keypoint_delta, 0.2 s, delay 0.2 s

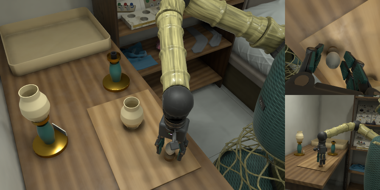R 95 740 489, 0 100 1, -93 0 36, 58. Base. Camera 1597, 0 70 71, 100 0 0

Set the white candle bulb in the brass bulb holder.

R500500500473500511527500490 B500500500
